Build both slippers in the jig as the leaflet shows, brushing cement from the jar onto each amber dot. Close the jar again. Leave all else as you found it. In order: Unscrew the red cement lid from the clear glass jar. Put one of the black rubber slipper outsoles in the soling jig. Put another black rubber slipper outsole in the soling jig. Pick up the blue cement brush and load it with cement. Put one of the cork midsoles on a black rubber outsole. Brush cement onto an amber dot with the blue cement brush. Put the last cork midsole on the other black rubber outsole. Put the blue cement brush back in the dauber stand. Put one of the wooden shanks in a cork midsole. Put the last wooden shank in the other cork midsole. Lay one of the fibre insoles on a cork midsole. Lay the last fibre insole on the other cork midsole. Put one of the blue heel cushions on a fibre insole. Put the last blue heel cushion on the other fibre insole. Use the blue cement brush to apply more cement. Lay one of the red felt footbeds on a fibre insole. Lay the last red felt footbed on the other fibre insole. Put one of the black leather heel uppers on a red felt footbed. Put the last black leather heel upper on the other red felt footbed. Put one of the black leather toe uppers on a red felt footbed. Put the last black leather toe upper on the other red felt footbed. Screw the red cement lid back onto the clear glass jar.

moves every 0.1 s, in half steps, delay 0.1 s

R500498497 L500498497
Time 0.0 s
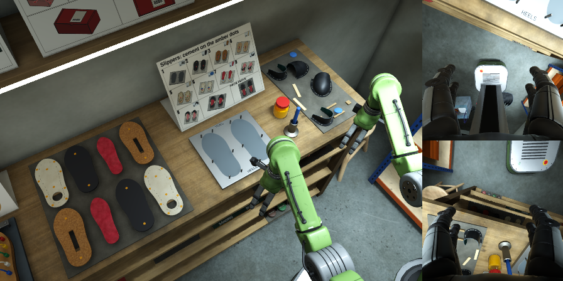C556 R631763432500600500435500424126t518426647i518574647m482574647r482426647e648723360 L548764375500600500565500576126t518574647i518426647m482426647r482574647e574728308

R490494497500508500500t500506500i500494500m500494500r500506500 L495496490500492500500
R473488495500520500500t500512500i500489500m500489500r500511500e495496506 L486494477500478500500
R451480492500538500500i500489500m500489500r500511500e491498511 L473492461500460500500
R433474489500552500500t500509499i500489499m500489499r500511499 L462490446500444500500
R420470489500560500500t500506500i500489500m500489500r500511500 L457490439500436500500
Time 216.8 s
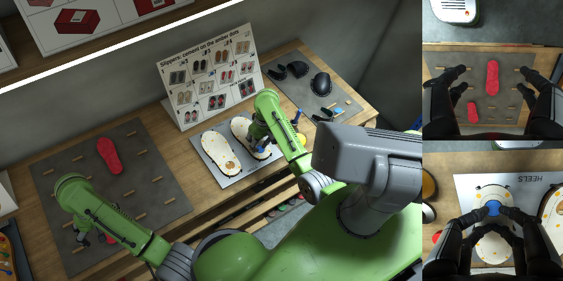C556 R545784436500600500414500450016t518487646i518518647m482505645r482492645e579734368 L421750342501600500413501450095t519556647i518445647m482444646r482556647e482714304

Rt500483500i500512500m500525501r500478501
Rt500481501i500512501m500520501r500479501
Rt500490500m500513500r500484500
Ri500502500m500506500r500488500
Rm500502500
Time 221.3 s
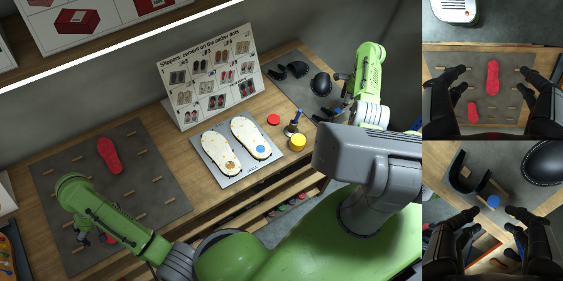C556 R637776480500600500525500597044t518470647i518530647m482530647r482470646e615707407 L421750342500600500413500450095t519556647i518445647m482444646r482556647e483714304

hold
R498504499500494497500
R499510502500486497500
R497512503500476497500
R497512503498468496500
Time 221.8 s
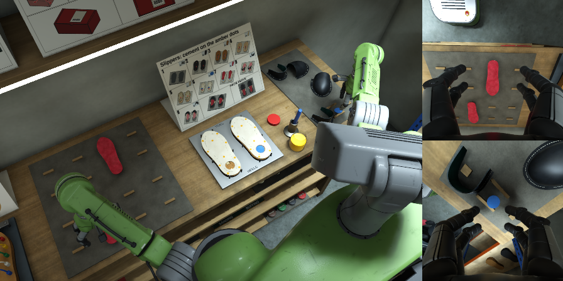C556 R637778481501600500518500598044t518470647i518530647m482530647r482470646e614707407 L421750342500600500413500450095t519556647i518445647m482444646r482556647e483714304

R499512502500464494500
R497508503502462494500
R496510502502462494500
R497512503501464496500
R499522502501474496500
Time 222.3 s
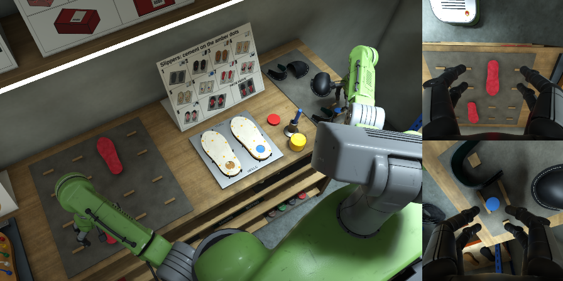C556 R637781482506600501484500599044t518470647i518530647m482530647r482470646e613710407 L421750342500600500413500450095t519556647i518445647m482444646r482556647e483714304

R500528500500484497500
R501528498501492498500
R501520498
R501512496
hold
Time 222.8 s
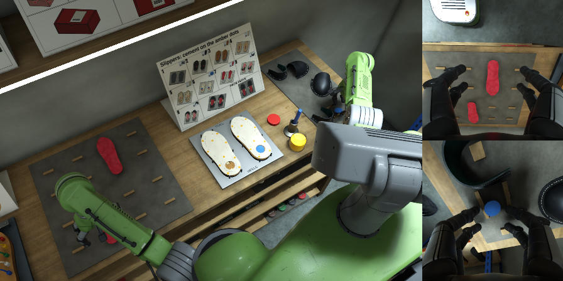C556 R637788483508600502474500597043t518470647i518530646m482530647r482470646e613712408 L421750342500600500413500450095t519556647i518445647m482444646r482556647e483714304

R500498497500500500500
hold
hold
Rt500503500i500497500m500497500r500502500
Rt500505500i500495500m500495500r500505500
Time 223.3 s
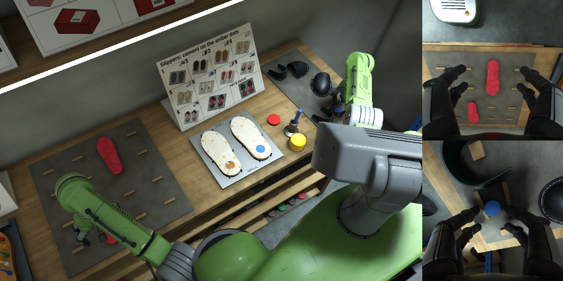C556 R637788483507600502474500597043t518471647i518530646m482530647r482470646e613712408 L421750342500600500413500450095t519556647i518445647m482444646r482556647e483714304

Rt500505500m500495500
Rt500505500i500495500m500495500r500505500
Rt500505500i500495500m500495500r500505500
Rt500505500i500495500m500495500
Rt500505500i500495500m500495500r500505500
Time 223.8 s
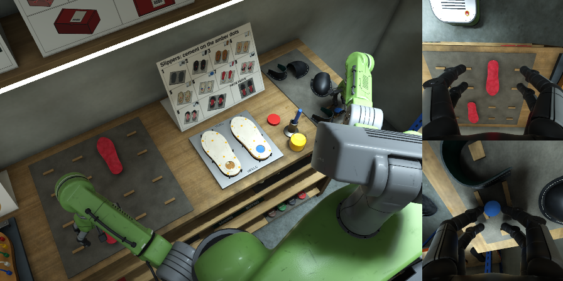C556 R637788483508600502474500597027t518479647i518522646m482522647r482477646e613712408 L421750342500600500413500450095t519556647i518445647m482444646r482556647e483714304

Rt500501500i500495500m500495500r500504500
Ri500495500m500495500r500504500
Ri500495500m500495500r500504500
Rt500499500i500495500m500495500r500504500
Ri500495500m500495500r500504500
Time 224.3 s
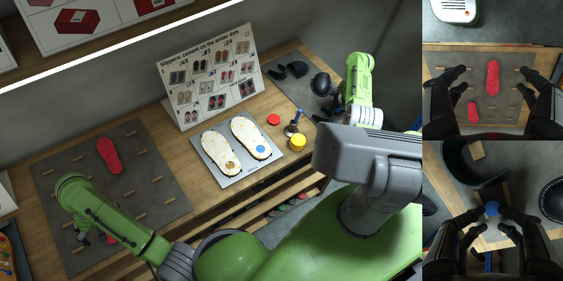C556 R637788483508600502474500597020t518479647i518515647m482515647r482483646e613712408 L421750342500600500413500450095t519556647i518445647m482444646r482556647e483714304

Ri500495500m500495500r500504500
Ri500495500m500495500r500505500
Ri500495500m500495500
Ri500495500m500495500r500505500
Ri500495500m500495500r500505500
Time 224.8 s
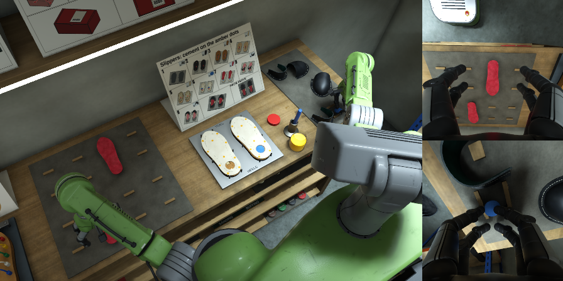C556 R637788483507600502474500597013t518479647i518508647m482508647r482489646e613712408 L421750342500600500413500450095t519556647i518445647m482444646r482556647e483714304

Ri500496500m500496500r500505500
Rm500497500r500505500
Rt500502499i500498499m500497499r500502499
Rt500506498i500493497m500492496r500507497
Rt500510497i500489494m500487493r500512494
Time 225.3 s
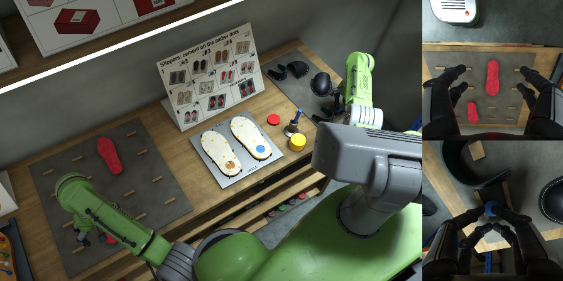C556 R637788483507600502474500597006t518481646i518503646m482506647r482493647e613712408 L421750342500600500413500450095t519556647i518445647m482444646r482556647e483714304

Rt500509497i500488494m500486493r500513494
Rt500498501i500504502m500499500r500502500
Rt500501502i500506503
Rm500500501
Rt500503501m500499500
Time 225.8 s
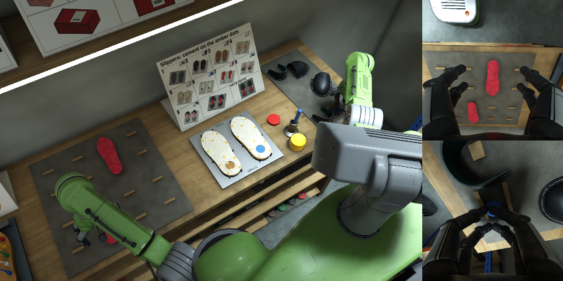C556 R637788483508600502474500597001t518486646i518503646m482506647r482492647e613712408 L421750342500600500413500450095t519556647i518445647m482444646r482556647e483714304

Rt500505500
Rt500505500r500503499
Rt500505500
R500496497t500505500
R500494497m500497499r500502500
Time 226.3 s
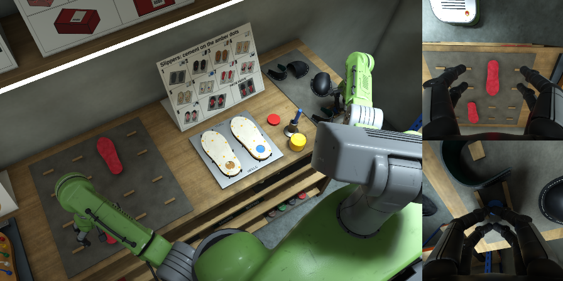C556 R637788483508600502474500597000t518491647i518505647m482506648r482493647e613712408 L421750342500600500413500450095t519556647i518445647m482444646r482556647e483714304

R498492496t500504498i500493497m500492496r500507497
Rt500504498i500493497m500492497r500508497
R500494497
R500490497m500493497
R497480497
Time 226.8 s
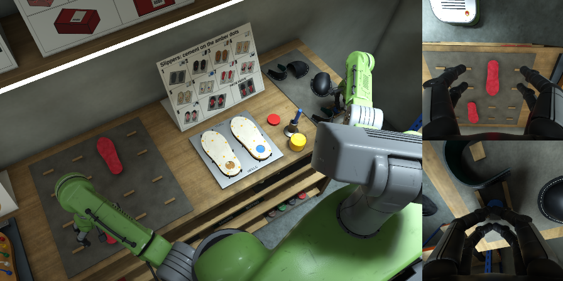C556 R637787483508600502474500597000t518492647i518505647m482506647r482493647e613712408 L421750342500600500413500450095t519556647i518445647m482444646r482556647e483714304

R486456498500496500500m500494497r500507497
R470432501500492500500
R444426504500482500500
R420432505499474502500t500503498r500506497
R402444503499468502500
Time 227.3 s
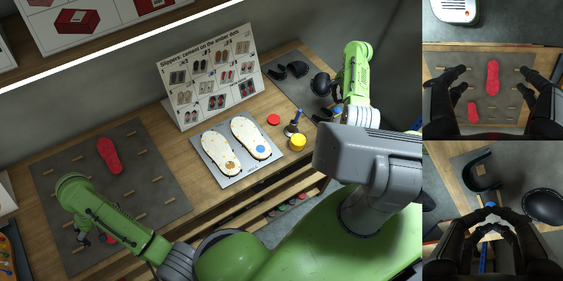C556 R629773484507600503465500594000t518492647i518505647m482506647r482494647e609710406 L421750342500600500413500450095t519556647i518445647m482444646r482556647e483714304

R395454502499466502500i500495498m500494497e453496499 Le499498502
R392464497497464503500e452498498
R390468493497462503500m500495497e452496498
R390474487497460503500e450498494
R392478481499460502500r500505498e453502491
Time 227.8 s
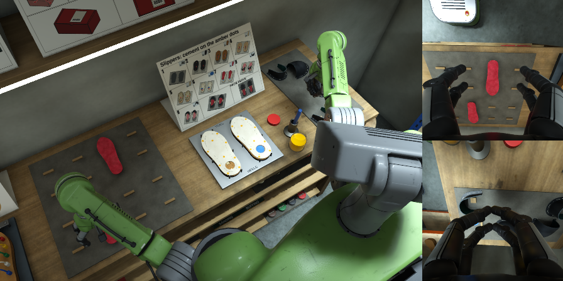C556 R601763484505600504437500578000t518492646i518504646m482506647r482494647e597709405 L421750342500600500413500450095t519556647i518445647m482444646r482556647e483713304

R396482477499460502500e453504491
R397486472496462502500m500495498
R400488466496462502500t500503499
R404490462497460503500i500496498
R407494457499460502500
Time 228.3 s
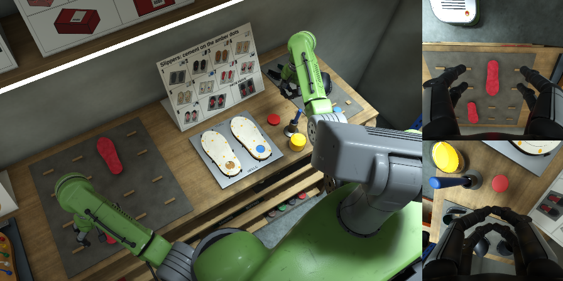C556 R572759476502600504412500547000t518492647i518504646m482506647r482494647e583711399 L421750342501600500413501450095t519556647i518445647m482444646r482556647e483713304

R411494453499462502500
R414496447496462502500
R415500443496460502500t500503498
R416504438497460500500m500496497r500504497
R421506432497462500500m500496498r500504498
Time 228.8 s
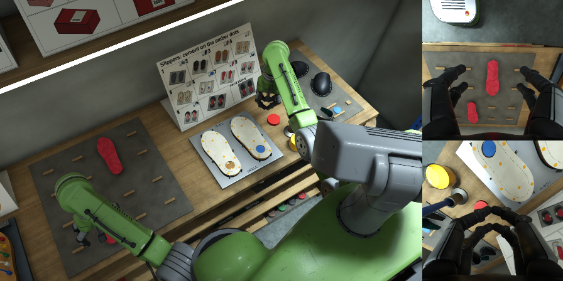C556 R548759462501600503401501513000t518492646i518504646m482506646r482494647e574714390 L421750342501600500413501450095t519556647i518445647m482444646r482556647e483713304

R424508426497462500500e477520459
R427510422497462500500t500502499e478522458
R430514416496460502500e481522455
R434518414496462502500e484520454
R438524412497462500500e488522453
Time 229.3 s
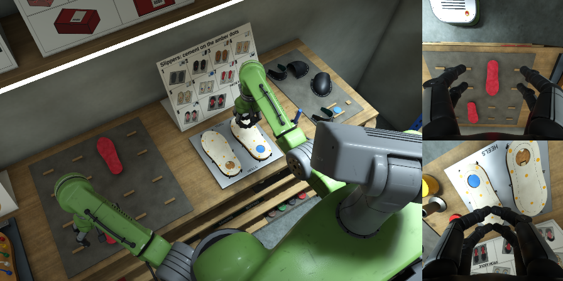C556 R529762441500600502403500478000t518491646i518504646m482506646r482494646e569720377 L421750342501600500413501450095t519556647i518445647m482444646r482556647e483713304

R442530411497464500500e491524452
R448538410497466500500e492532457 Le499498502
R455548417497470500500
R470554440497478500500m500496498
R485554469497488500500
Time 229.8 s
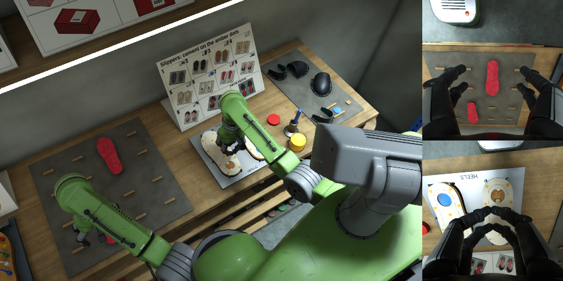C556 R516773420500600500413501451000t518491646i518504646m482506646r482494646e568728366 L421750342501600500413501450095t519556647i518445647m482444646r482556647e483713304

R495540488
R501524496
R503510500r500503498
R504506498
hold
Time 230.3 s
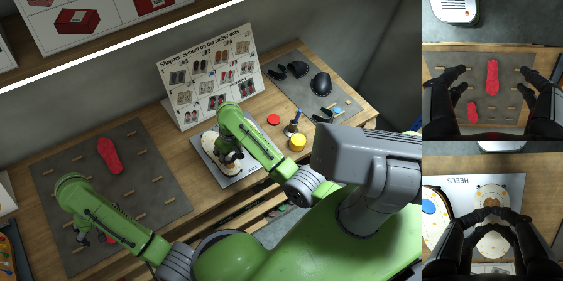C556 R515780419500600500414500449000t518491646i518504646m482506646r482493646e568731365 L421750342501600500413501450095t519556647i518445647m482444646r482556647e483713304

hold
hold
hold
hold
R503500500i500497499
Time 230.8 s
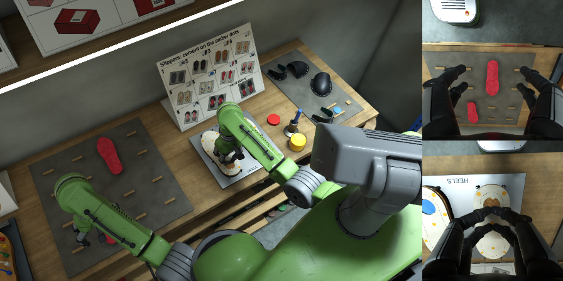C556 R515780419500600500414500450000t518491646i518504646m482506646r482493646e568731365 L421750342501600500413501450095t519556647i518445647m482444646r482556647e483713304

R504500501
hold
hold
hold
R508490507t500501499i500499499m500499499r500501499
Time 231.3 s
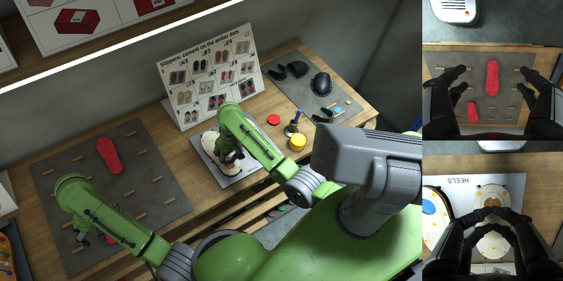C556 R515780419500600500414500450000t518491646i518504646m482506646r482493646e568731365 L421750342501600500413501450095t519556647i518445647m482444646r482556647e483713304

R516480519500502500500t500492501i500509501m500509501r500491501
R535474546500506500500t500482501i500522501m500522501r500479501
R556472570500508500500t500479501i500526501m500525501r500475501
R570476581502508501500t500485500r500482500
R574482582502508501500i500510500m500509500r500491500
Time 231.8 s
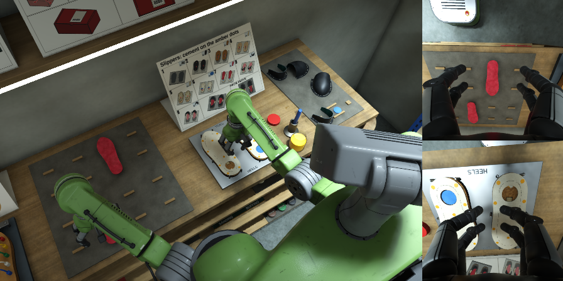C556 R524775430500600500412500453035t518473647i518525647m482526647r482474647e569728369 L420750342501600500413501450095t519556647i518445647m482444646r482556647e483713304

R578488581500510500500r500498500
R581488578501510498500t500500499
R582490573501510498500t500501500m500499500
R585492570501510498500r500501500
R589492566503510500500i500500499
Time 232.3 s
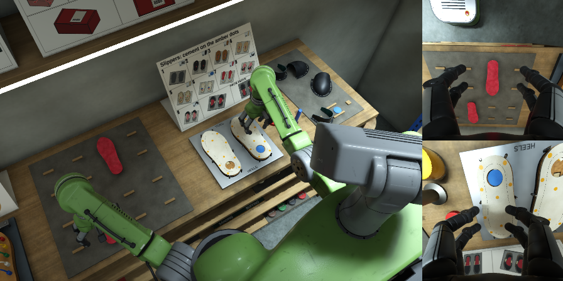C556 R546772453500600499408500462044t518470647i518530647m482531647r482469647e575724384 L421750342501600500413501450095t519556647i518445647m482444646r482556647e483713304

R593494564503510500500e530498542 Le499498502
R597496559501510498500i500499500m500499500r500501500
R596496554501510498500
R599496551503510500500
R600498546503510500500
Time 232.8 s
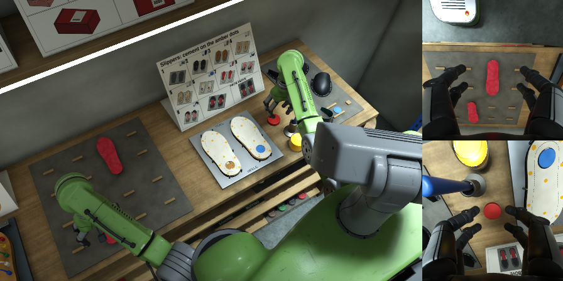C556 R569771468500600499405500469043t518470647i518530647m482530647r482470647e582722392 L421750342501600500413501450095t519556647i518445647m482444646r482556647e483713304

R604498542503510500500
R605500537501510498500
R606502533501510498500
R606504528501510498500
R608504524503510500500
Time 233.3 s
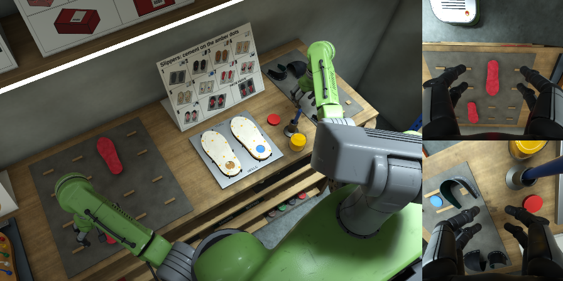C556 R599772480500600499402500479043t518470647i518529647m482530647r482470647e596717403 L421750342501600500413501450095t519556647i518445647m482444646r482556647e483713304

R606506520503510500500
R600510515501510498500
R589512510501508498500
R563514507
R536512502501502498500
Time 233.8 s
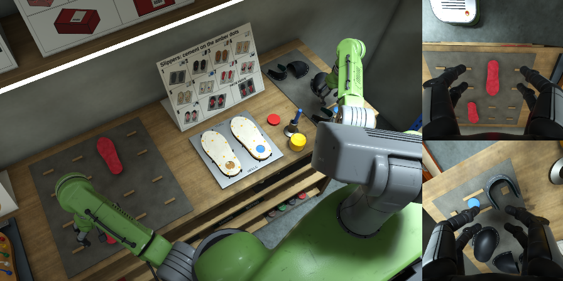C556 R622775484499600499401499486043t518470647i518529647m482530647r482470647e607712408 L421750342500600500413501450095t519556647i518445647m482444646r482556647e483713304

R514508499501502498500
hold
hold
hold
hold
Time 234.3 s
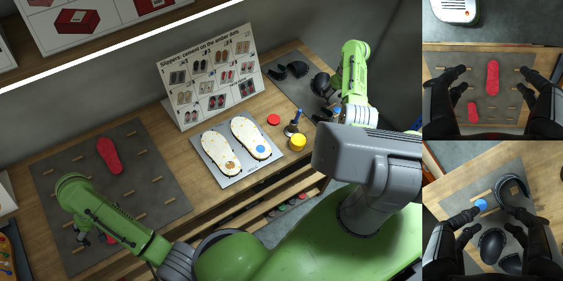C556 R625777484500600500401500487043t518470647i518529647m482530647r482470647e609712409 L421750342500600500413500450095t519556647i518445647m482444646r482556647e483713304

hold
R498496496e499496502 Le495510503
R497496495
hold
hold
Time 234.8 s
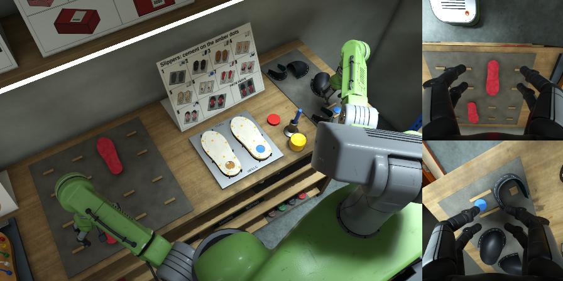C556 R625776484500600500401500487043t518470647i518529647m482530647r482470647e609712408 L421750342500600500413500450095t519556647i518445647m482444646r482556647e482714304

hold
B500496500
B500487500
B500478500
B500476500
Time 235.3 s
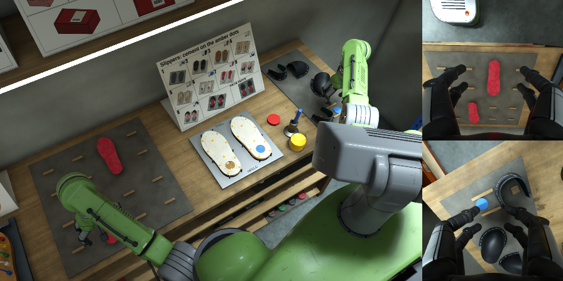C556 R628775486501600500401501487043t518470647i518529647m482530647r482470647e613712411 L424751344501600500413501450095t519556647i518445647m482444646r482556647e487714307

B500485500
hold
hold
hold
R491492492
